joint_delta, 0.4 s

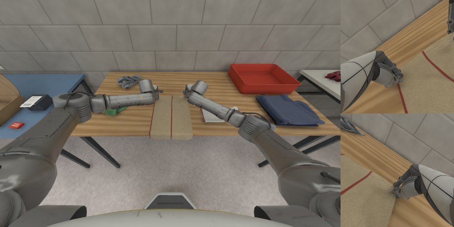R joints 51 29 -55 73 24 -50 57, 825 -126 37, 16 12 -98, 98 7 17, 0, tips 19 52 133, 26 60 137, 5 44 132, -11 51 131. L joints 66 36 -82 78 34 -50 78, 801 105 38, 7 -7 -99, -100 3 -7, 0, tips 18 -47 134, 26 -57 136, 6 -49 133, -11 -55 131. Torso joints 726. Base. Head 0 49. Camera 136 0 621, 66 0 -75, 0 -100 0

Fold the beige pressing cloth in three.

R502505502514504486500501t504530484i492474488m501497498r500501500 L499508502512491502501500t500500499i499503499m501495502r500500500 B500500500
